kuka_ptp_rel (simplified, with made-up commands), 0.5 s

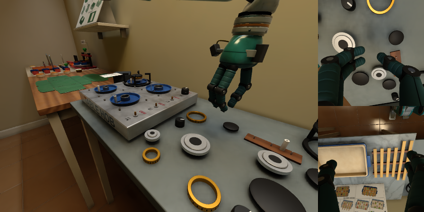R joints -15 89 55 125 -70 115 125, 238 -435 274, 0 0 -100, 0 100 0, 126, tips 0 -75 146, 12 74 147, -12 74 147. L joints 90 50 -76 91 -89 87 38, 495 149 113, -2 4 -100, 93 -37 -3, 22, tips 0 20 146, 12 -19 146, -12 -18 147. Torso joints 478. Base. Head 45 26. Camera 173 65 243, 63 64 -44, 71 -71 0

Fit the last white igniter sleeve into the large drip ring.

L: PTP_REL {A1 3.30, A2 -21.48, A3 -1.06, A4 -25.84, A5 -1.62, A6 -1.39, A7 -3.21}
L: GRIP(21.5)
